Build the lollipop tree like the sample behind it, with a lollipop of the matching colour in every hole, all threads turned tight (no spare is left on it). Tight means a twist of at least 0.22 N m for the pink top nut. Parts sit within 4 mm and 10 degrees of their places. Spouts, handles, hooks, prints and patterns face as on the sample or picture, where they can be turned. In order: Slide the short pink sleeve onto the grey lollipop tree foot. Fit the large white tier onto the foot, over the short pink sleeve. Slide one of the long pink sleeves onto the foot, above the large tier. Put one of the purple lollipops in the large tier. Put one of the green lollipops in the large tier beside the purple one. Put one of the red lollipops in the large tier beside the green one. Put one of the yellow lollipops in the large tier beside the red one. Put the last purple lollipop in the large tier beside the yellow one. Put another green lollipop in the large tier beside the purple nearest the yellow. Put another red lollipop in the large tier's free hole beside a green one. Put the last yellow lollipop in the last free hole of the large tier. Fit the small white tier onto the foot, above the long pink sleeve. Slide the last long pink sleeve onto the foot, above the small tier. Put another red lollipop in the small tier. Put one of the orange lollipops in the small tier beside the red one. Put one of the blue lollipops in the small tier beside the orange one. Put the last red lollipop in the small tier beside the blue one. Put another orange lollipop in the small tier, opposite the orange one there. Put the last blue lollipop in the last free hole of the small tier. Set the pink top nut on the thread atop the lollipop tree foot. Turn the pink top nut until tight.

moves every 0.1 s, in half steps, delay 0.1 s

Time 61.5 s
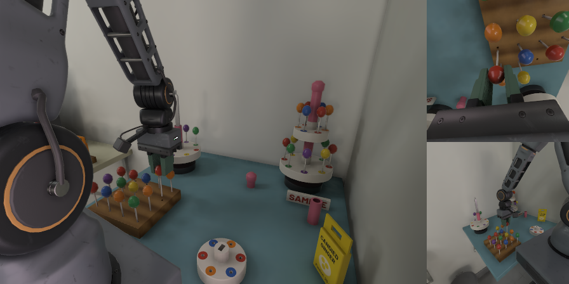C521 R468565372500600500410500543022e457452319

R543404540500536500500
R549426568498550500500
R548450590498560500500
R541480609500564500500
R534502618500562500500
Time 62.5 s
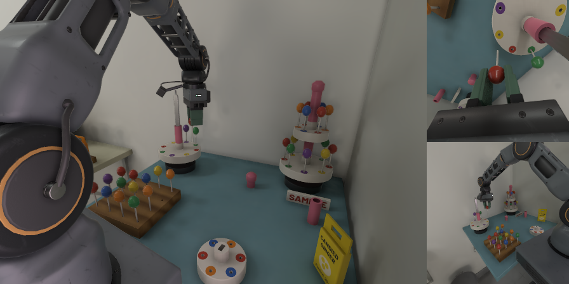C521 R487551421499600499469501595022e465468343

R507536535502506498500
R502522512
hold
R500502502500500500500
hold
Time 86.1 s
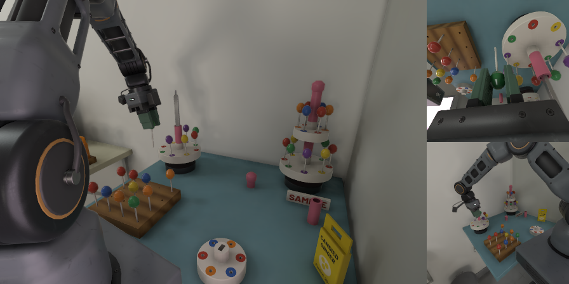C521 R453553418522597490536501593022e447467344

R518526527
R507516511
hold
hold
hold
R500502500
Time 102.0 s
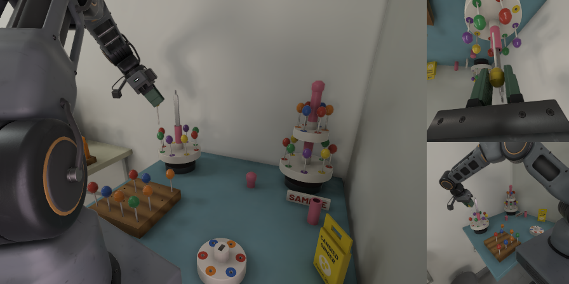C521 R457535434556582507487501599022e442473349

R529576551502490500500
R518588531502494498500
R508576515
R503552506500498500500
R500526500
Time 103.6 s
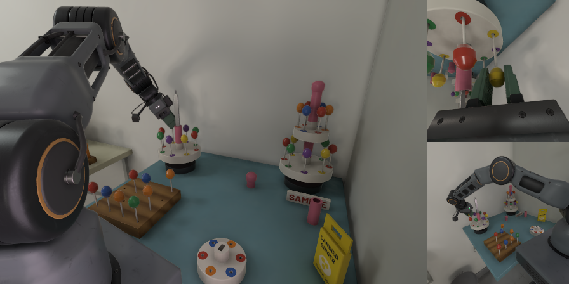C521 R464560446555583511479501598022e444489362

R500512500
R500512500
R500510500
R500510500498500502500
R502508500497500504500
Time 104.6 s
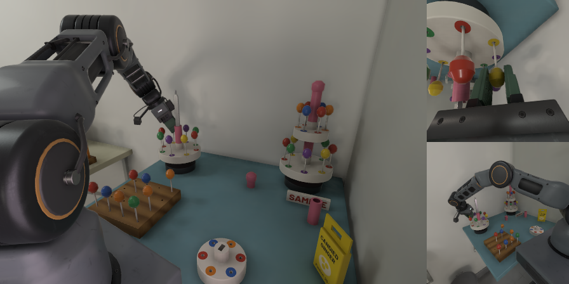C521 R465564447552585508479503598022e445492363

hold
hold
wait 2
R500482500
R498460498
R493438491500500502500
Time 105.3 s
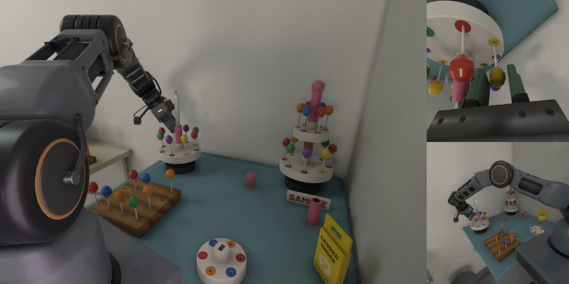C521 R465563447552585508479503598031e445492363

R484430484499498506513
R467440465498494514500
R451462449495492522500
R451486432494490527500
R461504422491490533500
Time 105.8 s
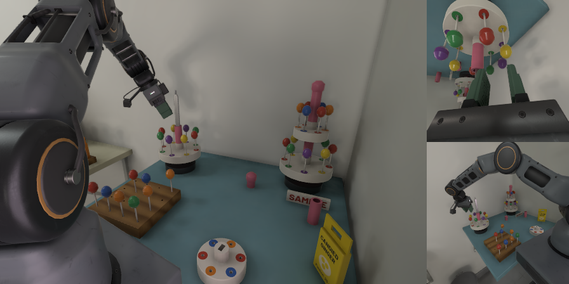C521 R458548440543590509475503597031e445478355

R486516401488492541500
R508522386485492546500
R527524381483492548500
R537526382483492548500
R545526383481494548500
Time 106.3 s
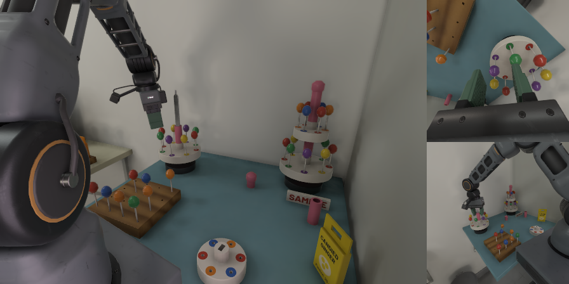C521 R456551413507600500466502594044e452462338

R551524384481494546500
R552524386481494546500
R554524386482494544500
R558524387480494542500
R558522387480494542500
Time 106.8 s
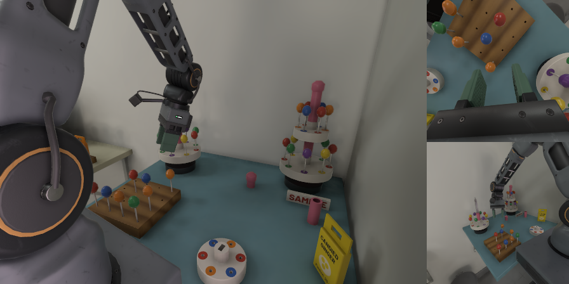C521 R469557382466593484460501592044e464457328

R558522387480492540500
R560522387481492538500
R562524388481492536500
R564524388483492532500
R566526388486490524500
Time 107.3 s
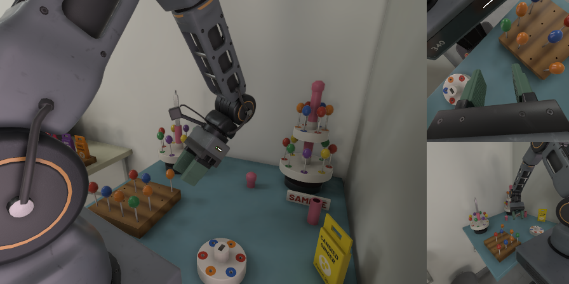C521 R485563352438571467454501589044e481462327

R566528392489488519500
R559538409492488515500
R549544428493490509500
R528546456
R513540482498498502500
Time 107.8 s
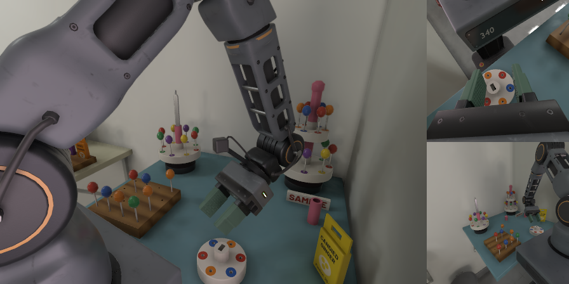C521 R500571327430556456447500585044e498471324

R505524495
hold
hold
hold
R500518500
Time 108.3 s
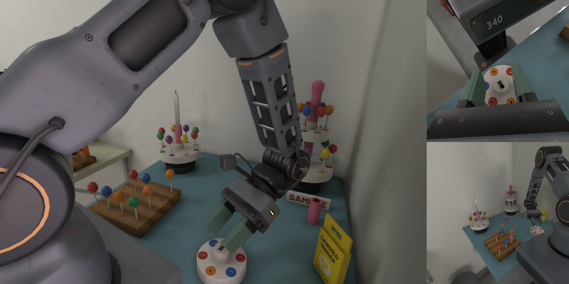C521 R502577325430555455446500584044e502475325

R498534500
R500538500
R500532500
R500520500
hold
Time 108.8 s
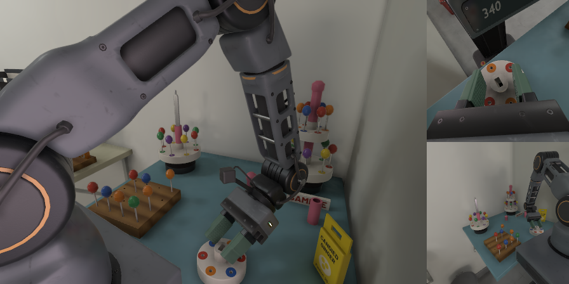C521 R502584325430555455446500584044e505480327

R500500500
R500498500500500500472
hold
R500500500
hold
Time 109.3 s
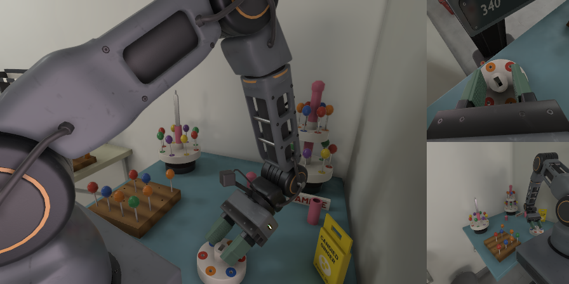C521 R502585325430555455446500584038e505481327

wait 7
R498500500
hold
hold
hold
R499482504
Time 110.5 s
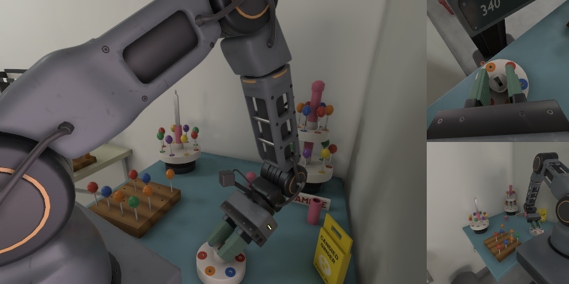C521 R502585325430555455446500584027e505481327

R496462512500504500500
R485440532500516500500
R478424557500530500500
R471416579500540500500
R465416590500546500500
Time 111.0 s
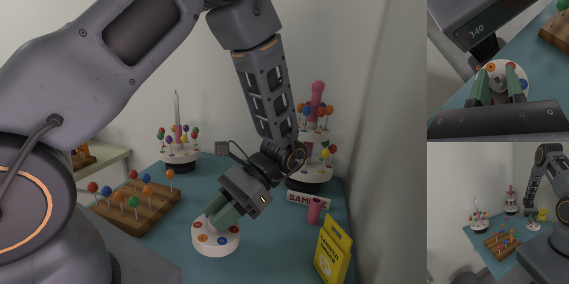C521 R498571334424556466460500591027e499473325

R462416596500548502500
R464416598500548502500
R464416600500546502500
R464416600500542502500
R464416600502540502500
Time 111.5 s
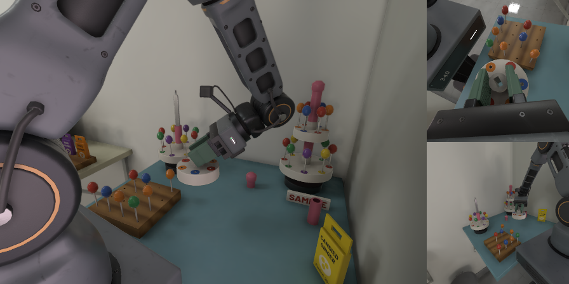C521 R488548360417556500501501600027e486461321

R466416600502538500500
R466416598500536500500
R466416600500534500500
R466418600502534502500
R465422602502532502500
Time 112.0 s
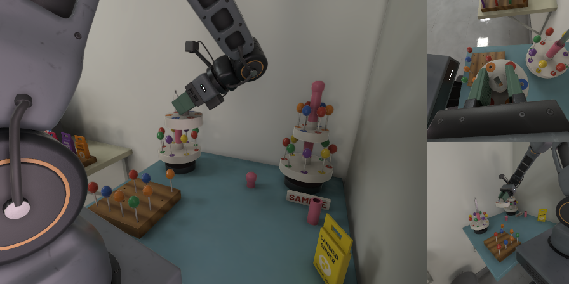C521 R479526386422556527533501594027e473454317

R467428608500530500500
R470434615500530500500
R473450619502528500500
R477466622502524500500
R482484613500518502500
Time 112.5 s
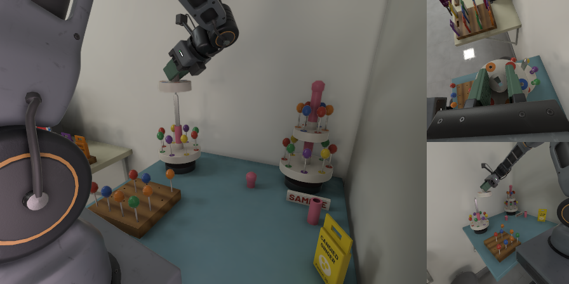C521 R470510416431556546556501583027e467454321

R487500593500514500500
R494512558502510500500
R498518528502506500500
R501514510
hold
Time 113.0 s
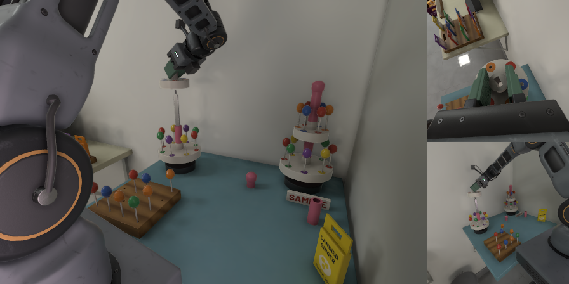C521 R467511433435556552563501578027e468460332

hold
hold
R502502500
R502506500
R502510500
R502510500
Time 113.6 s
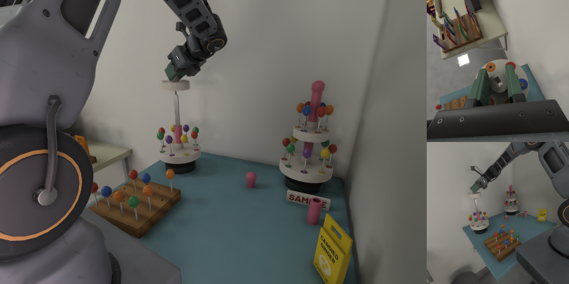C521 R468513434435556552563501577027e468460333

R502510500498500500500
R500510498
R500510498
R500510500
R500510500
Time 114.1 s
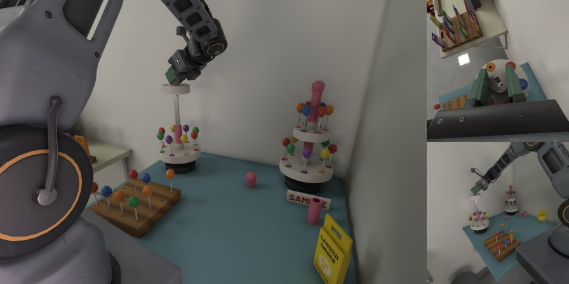C521 R468516434435556552563501577026e469461333

R500510500
R500510500
R500510500
R500508500
hold
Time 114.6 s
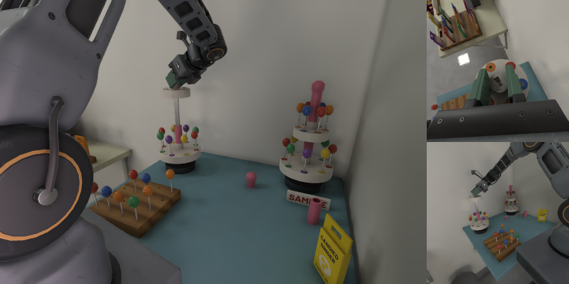C521 R468519434435556552563501577026e469462334

hold
hold
R500518498
R500540498
R500564500500498500500
R500580500500496500500
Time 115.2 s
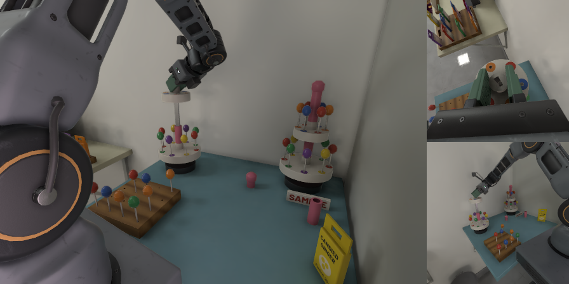C521 R468523433435556552563501577026e469463335

R500582500500496500500
R500572498500496500500
R500552498
R500532500500500500513
R500514500
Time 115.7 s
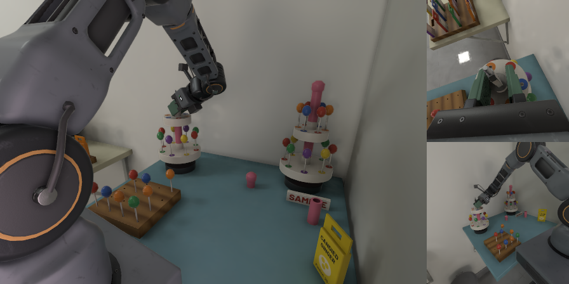C521 R468543433434556550561501580026e473469342

hold
hold
hold
hold
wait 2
R514488490
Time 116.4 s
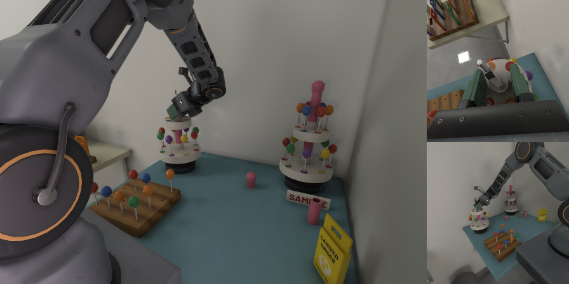C521 R468545433434556550561501579039e473470343

R529474478
R550460463
R566452451500502498500
R584456435497510495500
R595470425493520493503
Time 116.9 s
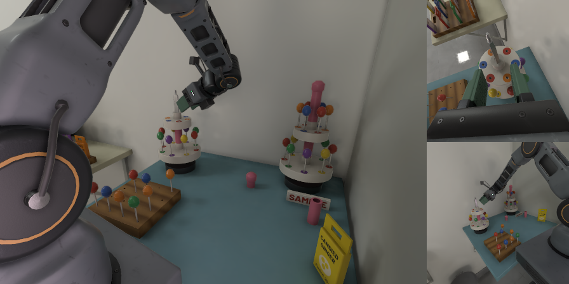C521 R480535424435557551562500578039e475465337

R600502421488532488500
R600532423482544485500
R597550425482550487500
R599558425483550490500
R601560425487548492500
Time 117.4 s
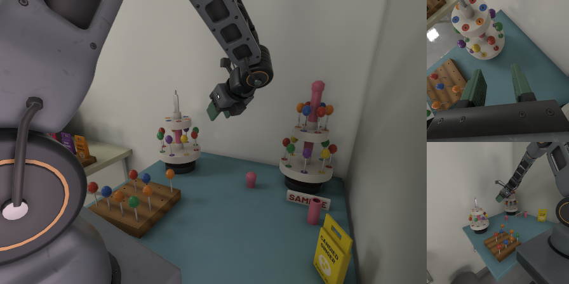C521 R506540404462569561586501551042e478458322

R603556426491546495500
R605554426492544497500
R606552424494544499500
R604554422492542499500
R603554417488538498500
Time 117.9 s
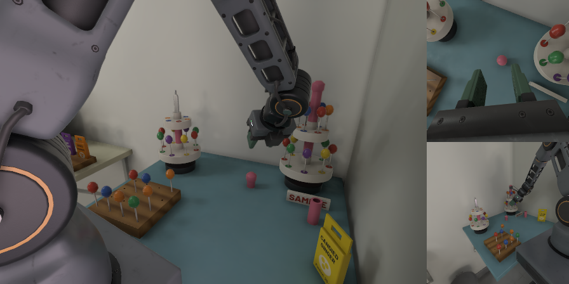C521 R534555383491575566599502512042e486459316

R599554415482536499500
R593556414478536501500
R582560421478530501500
R566562433482524501500
R540556459488516500500
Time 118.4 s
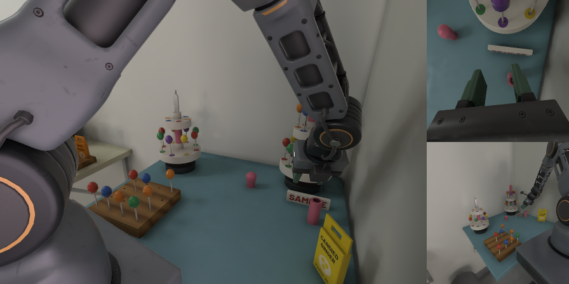C521 R558569361508585552598501482042e498466312

R516546484
R505526497
R502510498
hold
hold
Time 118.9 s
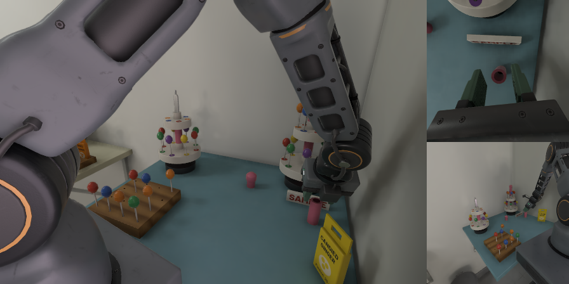C521 R562577358511587549597501477042e504471313

R500516502
R500532500
R500538500
R500532500
R500518500
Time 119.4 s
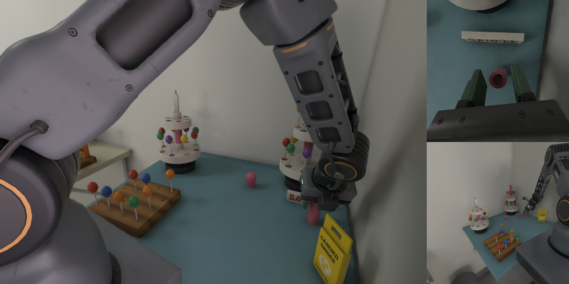C521 R562584358511587549597501477042e506474314

hold
R500500500
R500500500500500500474
hold
hold
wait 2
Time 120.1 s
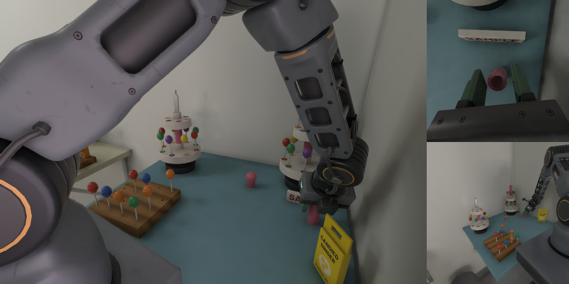C521 R562585358511587549597501477041e507475314

hold
hold
hold
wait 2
R495482503
R488462510
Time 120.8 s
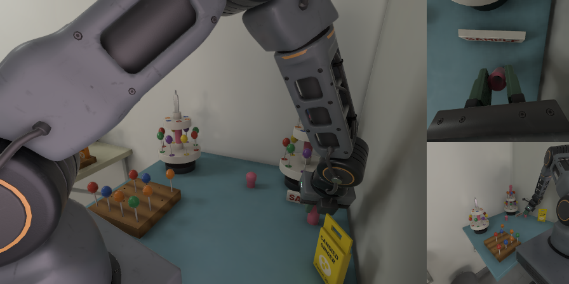C521 R562585358511587549597501477025e507475314

R468444530
R444436551
R426434566500496500500
R417436575500494500500
R412434577500492502500
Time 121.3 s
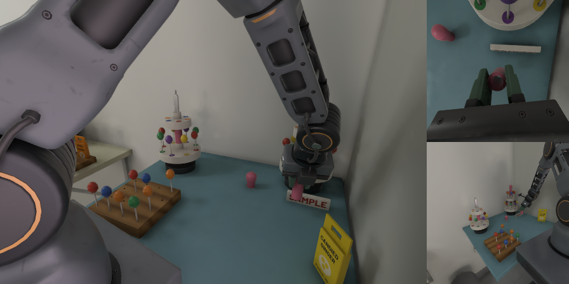C521 R551571368511587549598500478025e495465316

R411432574500488502500
R411432572500484500500
R409432570500482500500
R410430568500480502500
R410428568502478502500
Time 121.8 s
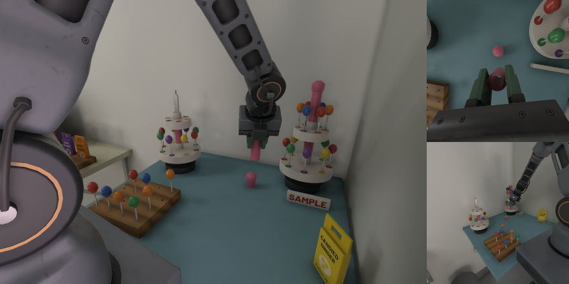C521 R527553387505587549599500490025e477456317

R412428568502478500500
R410428568500478500500
R410428568500482500500
R411430570502484502500
R411430572502486502500
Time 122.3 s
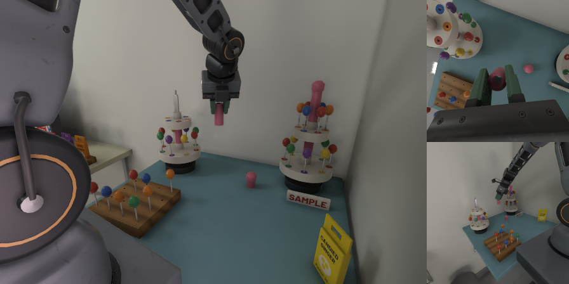C521 R502533406496587549600500509025e465452316

R411432572500490500500
R413434573500492500500
R415438571
R427452562
R442468550502498500500
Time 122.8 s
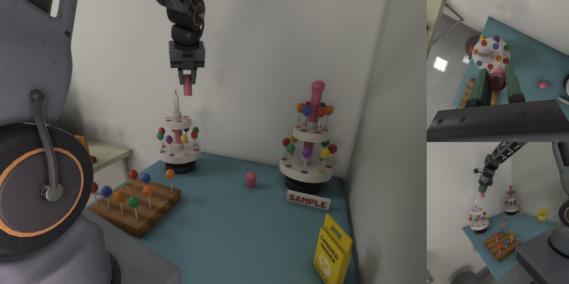C521 R478515425491587548598500517025e460453321

R465488531
R484504516
R493508505
hold
hold
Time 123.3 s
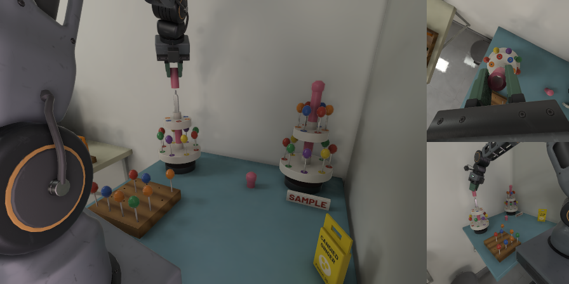C521 R469512433491587549598500518025e458455326

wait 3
R502498500
hold
R502500500
hold
hold
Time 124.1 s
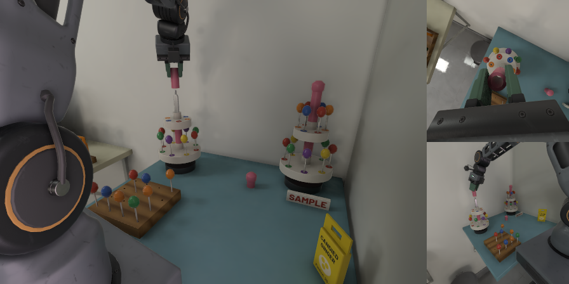C521 R470512433491587549598500518025e458455326

R500512500
R498522500
R498528500
R500530498
R500534500
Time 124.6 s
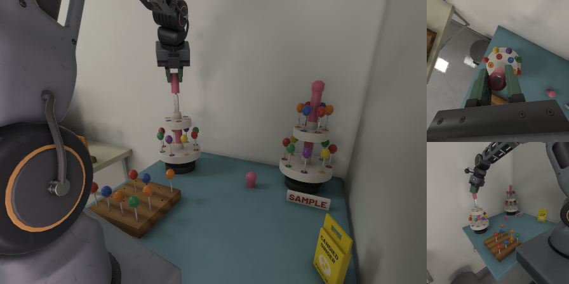C521 R469517433491587549598500518025e458455327

R500540500
R500552500
R502560500
R502548500
R500530498500500500513
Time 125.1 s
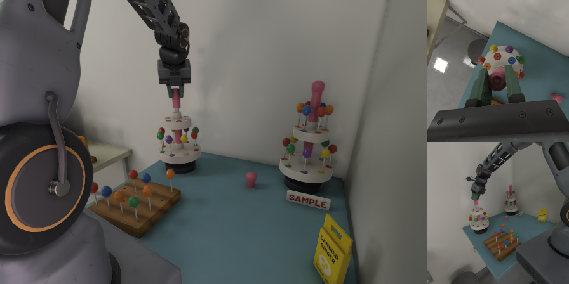C521 R470530433491587549598500518025e459457330

R500512498
hold
R500500500
hold
hold
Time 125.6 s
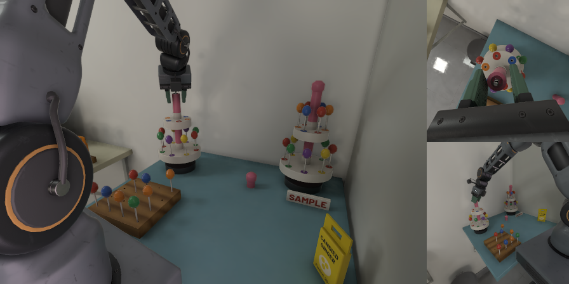C521 R470533433491587549598500518038e459458331

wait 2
R501486492
R503468482
R506446469
R508436461500498500500
R502446458496490499500
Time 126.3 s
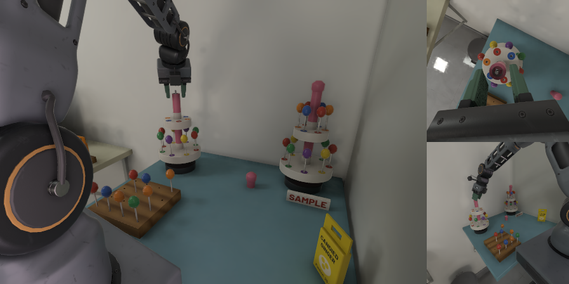C521 R470526429491587549598500518038e458455326

R495468461492482499494
R487504466486470496500
R479536465483458494500
R468566455483448492500
R461580444485442492500
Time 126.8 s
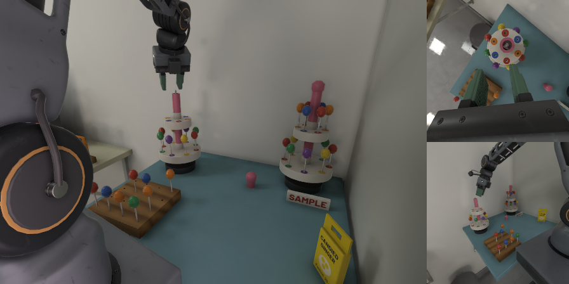C521 R468522418483591538592500540033e458452320

R459584432489444494500
R458582423493446495500
R457578419497448495500
R455576417497450495500
R451576418495454495500
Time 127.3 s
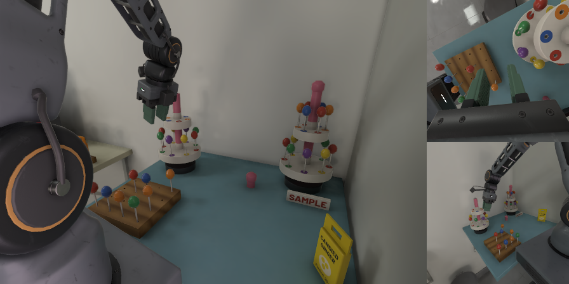C521 R457544400474595519560500580032e456452319

R446574424495456493500
R452574439495464491500
R464574455497474492500
R481560475499486496500
R493542491
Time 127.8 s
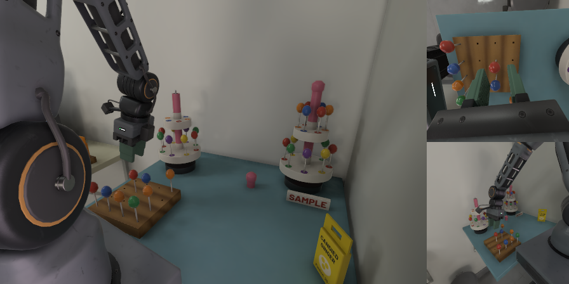C521 R445564381476597506528500596032e453453321

R498520498
R500506500
hold
hold
hold
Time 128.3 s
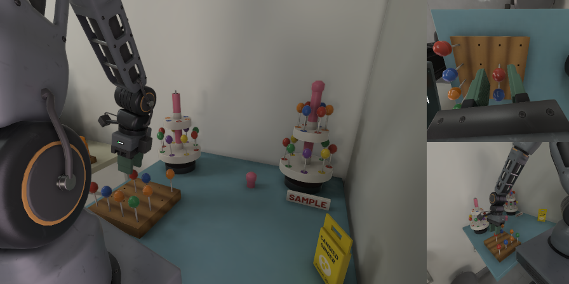C521 R444570380477597506526501596032e453454325

hold
hold
hold
R498500500
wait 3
R502512500
R500526500
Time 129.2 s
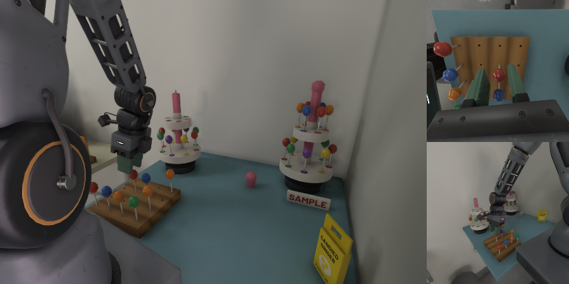C521 R443570380476597506526501596032e453454325

R500532500
R500528500
hold
R500504500
hold
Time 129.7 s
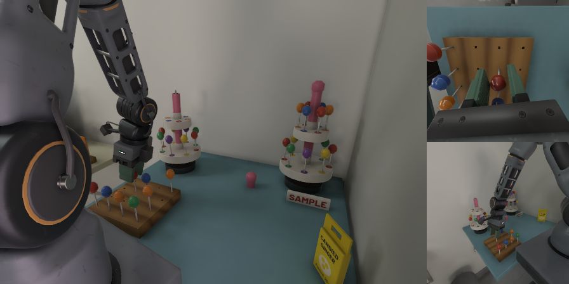C521 R443576380477597506526501596032e453457330

R500500498500500500485
hold
hold
hold
hold
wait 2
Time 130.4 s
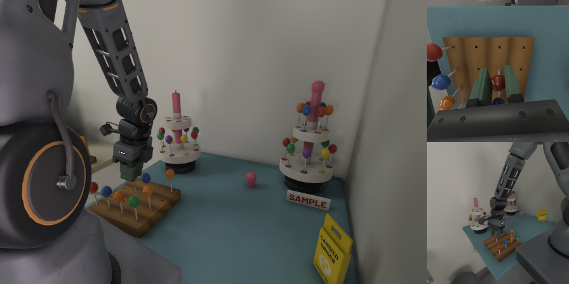C521 R444576380477597506526501596022e453457330

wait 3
R500484502
R500464502
R499438506500502500500
R500422516500508500500
R499412538500524500500
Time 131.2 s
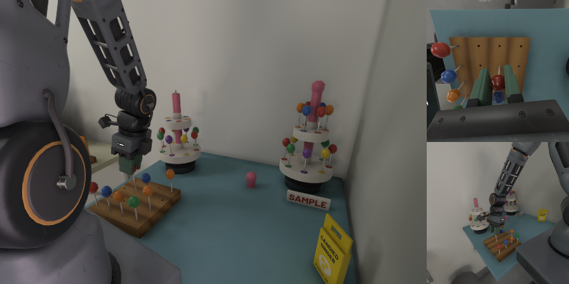C521 R443569381477597506527501596022e453454324

R497412564500538500500
R496424586500550500500
R496438598500558500500
R497444605500558500500
R499446607500554500500
